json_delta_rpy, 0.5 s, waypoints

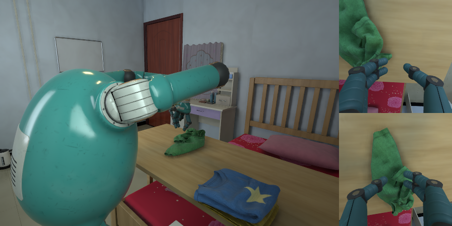R 493 18 947, -1 14 -99, -3 99 14, 34, tips 0 -26 145, 12 25 146, -12 25 147. L 600 161 946, 0 0 -100, -3 100 0, 33, tips 0 26 145, 12 -24 146, -12 -24 146. Base. Camera -234 -667 1273, 66 71 -24, 73 -68 1

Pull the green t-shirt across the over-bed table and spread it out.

{"right": {"position": {"x": 0.0, "y": 7.3, "z": -0.9}, "rotation": {"roll": -2.2, "pitch": -0.6, "yaw": 2.7}, "grip": 0.21, "thumb": {"thumb_x": 0.0, "thumb_y": 2.3, "thumb_z": 0.0}, "index": {"index_x": 0.0, "index_y": -3.2, "index_z": 0.0}, "middle": {"middle_x": 0.0, "middle_y": -3.2, "middle_z": 0.0}}, "left": {"position": {"x": 1.2, "y": 10.6, "z": 1.3}, "rotation": {"roll": -0.3, "pitch": -0.4, "yaw": 4.9}, "grip": 0.20, "thumb": {"thumb_x": 0.0, "thumb_y": -3.5, "thumb_z": 0.0}, "index": {"index_x": 0.0, "index_y": 2.2, "index_z": 0.0}, "middle": {"middle_x": 0.0, "middle_y": 3.2, "middle_z": 0.0}}}
